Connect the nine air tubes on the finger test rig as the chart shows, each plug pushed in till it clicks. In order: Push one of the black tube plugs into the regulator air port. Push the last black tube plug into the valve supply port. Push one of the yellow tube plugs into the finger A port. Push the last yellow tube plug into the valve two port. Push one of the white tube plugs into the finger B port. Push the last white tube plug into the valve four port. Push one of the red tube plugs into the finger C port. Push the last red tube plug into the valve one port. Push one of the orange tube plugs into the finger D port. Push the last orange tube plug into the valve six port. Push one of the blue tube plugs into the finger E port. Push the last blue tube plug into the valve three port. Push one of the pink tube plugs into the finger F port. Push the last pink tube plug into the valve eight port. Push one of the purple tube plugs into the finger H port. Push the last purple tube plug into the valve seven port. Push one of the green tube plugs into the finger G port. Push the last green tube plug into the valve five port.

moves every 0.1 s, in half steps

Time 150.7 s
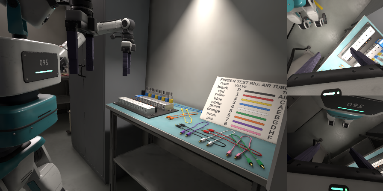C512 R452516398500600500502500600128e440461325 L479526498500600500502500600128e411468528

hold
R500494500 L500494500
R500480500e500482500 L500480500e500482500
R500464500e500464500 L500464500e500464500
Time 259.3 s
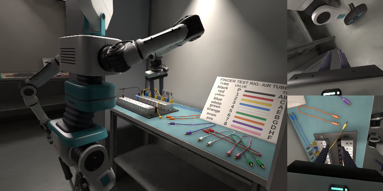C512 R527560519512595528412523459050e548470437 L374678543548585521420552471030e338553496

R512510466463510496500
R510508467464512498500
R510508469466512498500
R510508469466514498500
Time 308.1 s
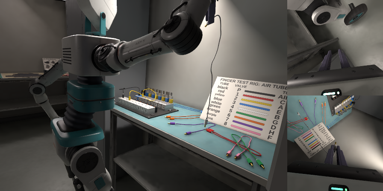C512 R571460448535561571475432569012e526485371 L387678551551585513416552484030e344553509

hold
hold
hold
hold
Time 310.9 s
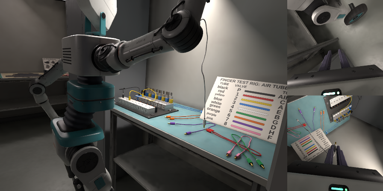C512 R557463457527565571472435570012e527484372 L387678551551585513416552484030e344553509

R442520537494484505500
R444524537494484503500
R448532534494484501500e498498498
R452542534496484500500
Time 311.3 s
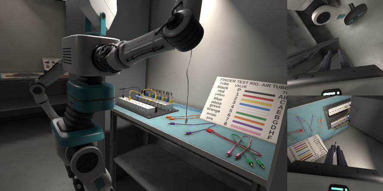C512 R545469464518569570465438570012e528483373 L387678551551585513416552484030e344553509

R452552536496484500500
R452560538496484498500
R450562542498482496500
R443554549498482496500
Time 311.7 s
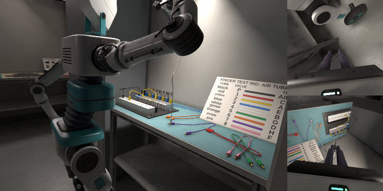C512 R534481473510571570455441567012e528486372 L387678551551585513416552484030e344553509

R436544556496482496500
R431538564497484494500
R432534570497484492500e516462534
R438532576499482490500e517454546
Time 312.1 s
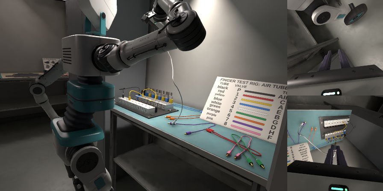C512 R521490485506572569446444563012e531480378 L387678551551585513416552484030e344553509

R445532583499480490500e523454560
R464534591499480488500e527456573
R485532594500482486500e525462580
R508530588500484486500e524478572
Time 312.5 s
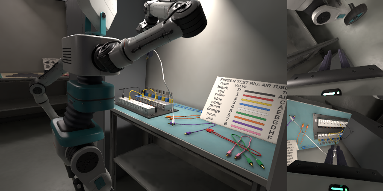C512 R510498506502573568431452554012e536471394 L387678551551585513416552484030e344553509

R529528579500486486500e523494562
R543528574502486486500e521504556
R547528573502488486500e518504554
R545530577502488484500e515502559
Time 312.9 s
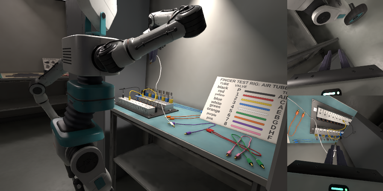C512 R517505523501573568421459545012e541470408 L387678551551585513416552484030e344553509

R539534580502488482500e513502563
R525544582504490479500
R512552583504490479500
R495558581504492479500
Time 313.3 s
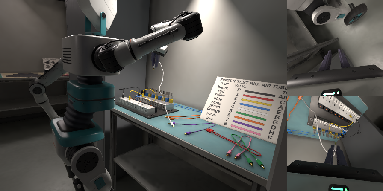C512 R522515541505572569412470537012e543471423 L387678551551585513416552484030e344553509

R481562577504492479500
R474564573506494479500e491504582
R474566573506494481500e487508584
R480570571506496481500
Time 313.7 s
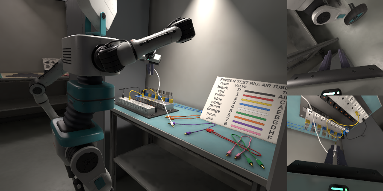C512 R516529557511569572407482531012e541472442 L387678551551585513416552484030e344553509

R487574566506496479500
R497580559508496481500
R506584552508498483500e493556559
R511586541504500485500
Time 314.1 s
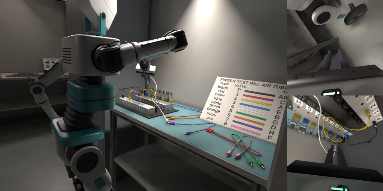C512 R514547571517564575404494527012e539482458 L387678551551585513416552484030e344553509

R510586531503500490500
R501580528503500494500
R491568527e488552534
R483544530
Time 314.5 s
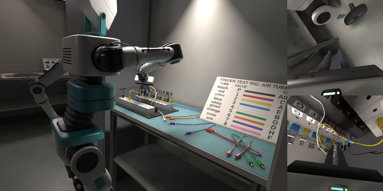C512 R513564577520561576404498527012e537496467 L387678551551585513416552484030e343553509

R477520531500500498500
R484506520
hold
hold
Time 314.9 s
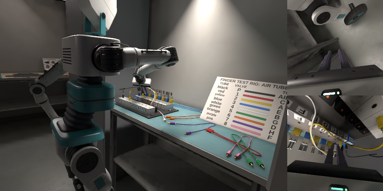C512 R510567582521561576404499527012e534498471 L387678551551585513416552484030e343553509

hold
hold
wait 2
R504508498
R506516495502500500500
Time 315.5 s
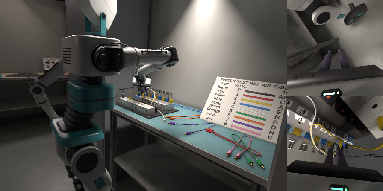C512 R510568581521561576404499527012e534499471 L387678551551585513416552484030e343553509

R504516498
R502512500
R500510502
R500506504
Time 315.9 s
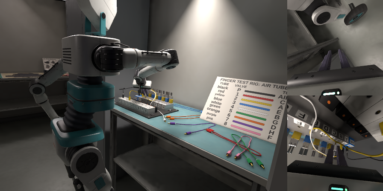C512 R511570581521561577404499527012e534502471 L387678551551585513416552484030e343553509

R500504504
R500504504
R500506504
R500506500
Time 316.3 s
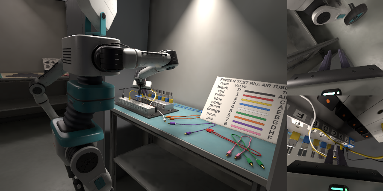C512 R511571582521561577404499527012e534502471 L387678551551585513416552484030e343553509

R500508498
R500510498
hold
hold
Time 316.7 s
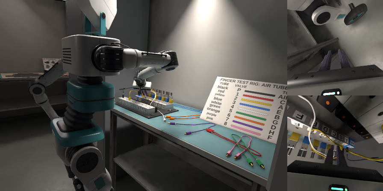C512 R511572582521560577404499527012e534503471 L387678551551585513416552484030e343553509

hold
R500514498
R500522498e495506507
R500526498
R500528498
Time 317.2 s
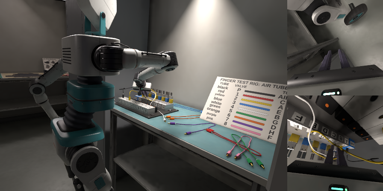C512 R511573582521559578404499527012e534504471 L387678550551585513416552484030e344553509

R500534498
R500534498
R500532498
hold
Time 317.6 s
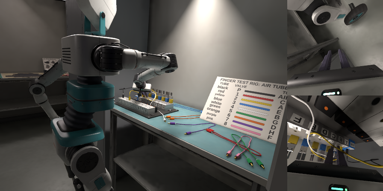C512 R511574582521558579404499527012e534506471 L387678550551585513416552484030e344553509

hold
R500522498
R500512498
R500504498
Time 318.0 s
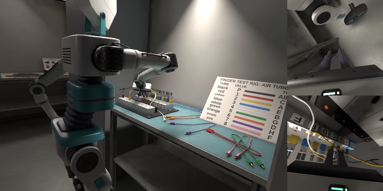C512 R511574582521559578404499527012e534506471 L387678551551585513416552484030e344553509

R500498498
hold
hold
R500498498500500500510
hold
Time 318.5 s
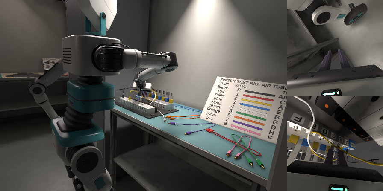C512 R511574582521560577404499527012e534505471 L387678551551585513416552484030e344553509

hold
hold
R500494496
R494476481e505476493
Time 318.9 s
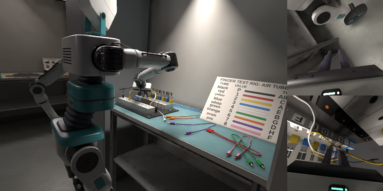C512 R511574581521560577404499527022e534504471 L387678551551585513416552484030e344553509

R490454465
R489432461
R492418463498500498516e511438473
R499410460498498496500e508422465
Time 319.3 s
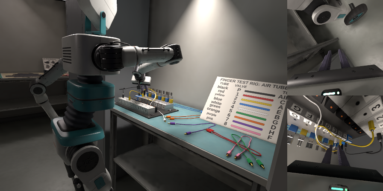C512 R508560573521560577404499527022e537493466 L387678551551585513416552484030e344553509

R506414451495492493527
R516438430492486487500
R526464410492482481500
R533484402489480477500e519454403
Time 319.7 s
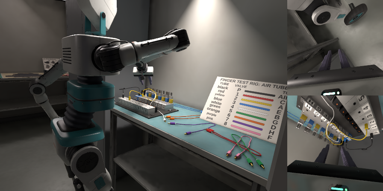C512 R512546558520562576402510517049e542479450 L387678551551585513416552484030e344553509

R535492397487478475500e509452400
R532496396485478476500
R532496396485480476500
R535498397483482476500e486464397
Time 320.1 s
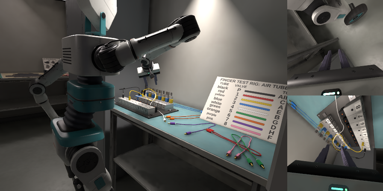C512 R519544535520565574404529500049e543471427 L387678551551585513416552484030e344553509

R537498397479482476500
R537498397475484477500e474476400
R537500401473486477500e483506405
R536504407471488479500e488524417
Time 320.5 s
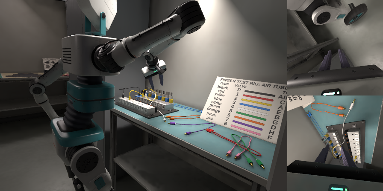C512 R527543513523572565412545482049e539468405 L387678551551585513416552484030e344553509

R532506414468490482500e489524437
R529506422466492484500e486506463
R526510431464494486500e492498485
R525512441462498488500e501494508
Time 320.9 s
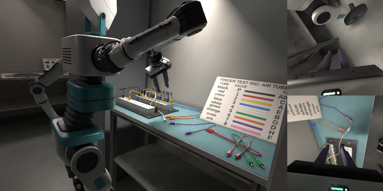C512 R534545496529583548420549465049e536471394 L387678551551585513416552484030e344553509

R522516449461500490500e503484528
R520518460461502492500e503470546
R516518466463504496500e500464556
R513520472464508498500e504466568
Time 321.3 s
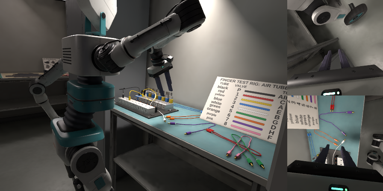C512 R538548486534591523422541453049e537466402 L387678551551585513416552484030e344553509

R512520479464510498500
R508522485464510500500
R507522489464512500500
R506520495466516502500
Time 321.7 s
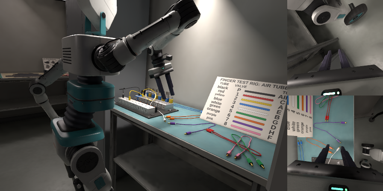C512 R540553483535593494418527449049e538461421 L387678551551585513416552484030e344553509

R504520500468518504500
R502522504470520505500
R499522508472522505500
R497522512474522505500
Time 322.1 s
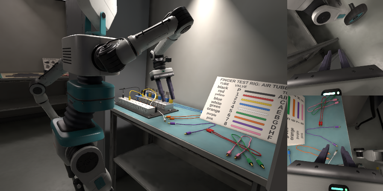C512 R540558483529590467410513458049e537464440 L387678551551585513416552484030e344553509

R498524516477524507500
R496534517477526507500
R496546517477526507500e491554578
R497564510476518503500e488562574
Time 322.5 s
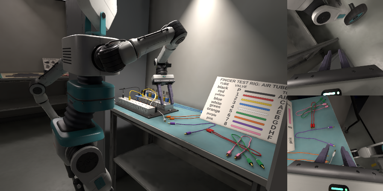C512 R539565487515583446403501475049e536474458 L387678551551585513416552484030e344553509

R500572504478508499500e489568564
R500548500488502497500e494544535
R500516500e497512510
hold
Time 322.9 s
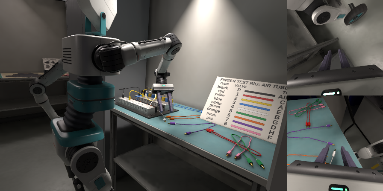C512 R539576487513576437402499479049e534484467 L387678551551585513416552484030e344553509

hold
hold
R499524508500504500476
R498548514500506500500
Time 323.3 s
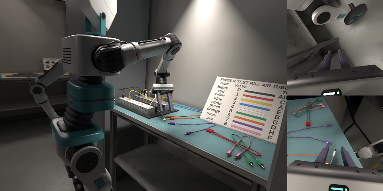C512 R539577488513577437402500480049e534485467 L387678551551585513416552484030e344553509

R498552514500504500500e504554514
R497544512500504500500e503546508
R499536508e499534508
R501528506
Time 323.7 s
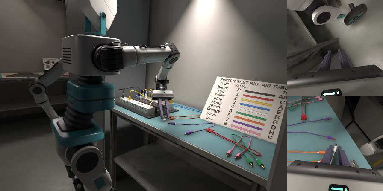C512 R539587491510576436401499483025e534495471 L387678551551585513416552484030e344553509

R500516502
hold
R500504500502500500475
hold
hold
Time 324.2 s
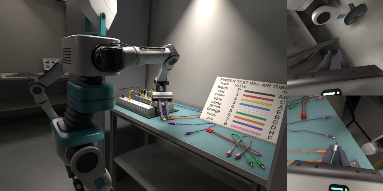C512 R539589491511576436401500483025e534496471 L387678551551585513416552484030e343553509

hold
hold
hold
hold
hold
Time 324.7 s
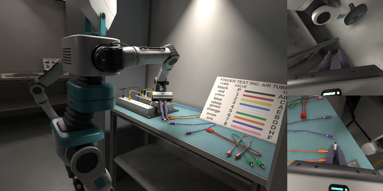C512 R539589491511576436401500483012e534496471 L387678551551585513416552484030e343553509

R497468508514500502500
R492430517527500505500
R485418528533502504500
R480428539535504504500e512432444
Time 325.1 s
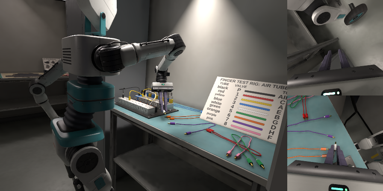C512 R536576496509588453401501484012e538485462 L387678551551585513416552484030e343553509

R479434545537502504500
R477438547536504502500
R477442545536504500500
R479442547536504500500
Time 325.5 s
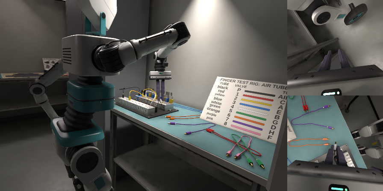C512 R531562506507598480401505487012e539474451 L387678551551585513416552484030e344553509

R479440547538506498500e497462456
R481438546536508494500
R481438544535508492500
R481438546535508490500
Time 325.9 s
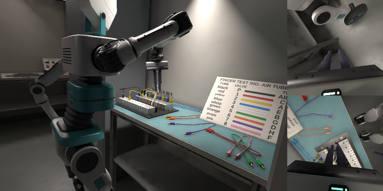C512 R527548516512599507401513495012e538466441 L387678551551585513416552484030e344553509

R481436546535510488500
R481434546533510486500e480460480
R483432546532508484500e472456487
R481430546532506482500
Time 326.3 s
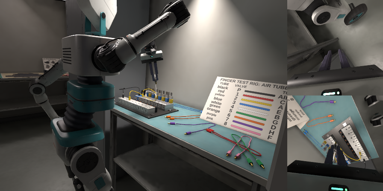C512 R523533527525592531403524506012e534457437 L387678551551585513416552484030e344553509

R478432551532504482500
R472436556532502480500
R459446565530496480500
R446456575528490481500e456468541
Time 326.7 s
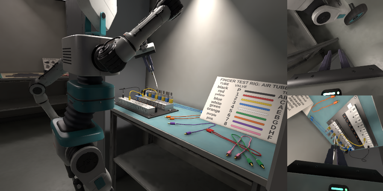C512 R515520540537578551407535513012e526450440 L387678551551585513416552484030e344553509

R437468582526484483500e455476549
R427476585524478485500e462488553
R423480585521474490500e468500556
R423482583515472492500e472506556
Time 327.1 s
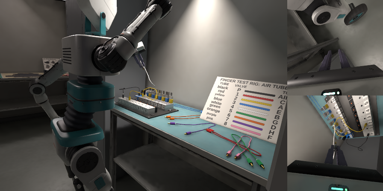C512 R499515559534564569410543504012e517446452 L387678551551585513416552484030e344553509

R423486583510472497500e476512553
R421488582506472499500e478518555
R416504576502472504500e482526556
R417524566497472508500e487534558
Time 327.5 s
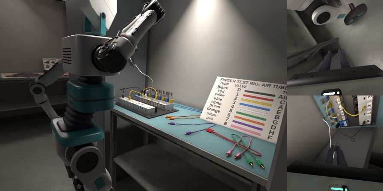C512 R480514576518563576410542486012e511450465 L387678551551585513416552484030e344553509

R428558538487478512500e492540553
R441586513480484514500e500546548
R455602491480490516500e509548539
R465604476482494516500e515546526
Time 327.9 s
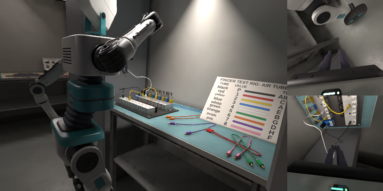C512 R468533577503574568409530472012e511459475 L387678551551585513416552484030e344553509

R489592453486496516500e532534502
R514574432490498517500e551522474
R539548419498500516500
R552530413504504514500
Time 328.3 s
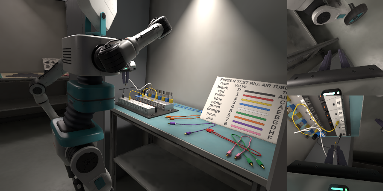C512 R473547562494576565406517470012e521465470 L387678551551585513416552484030e344553509

R556520413508506515500
R557520415510508519500
R555526419512508521500
R550536426512510521500
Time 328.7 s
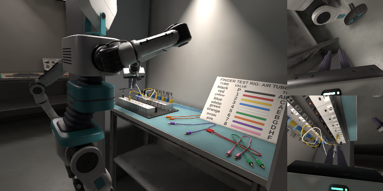C512 R484551546488570571403507476012e540475449 L387678551551585513416552484030e344553509

R536552450510508517500e550588424
R528568477507504509500e528582461
R524562501502502504500e515562486
R526544515
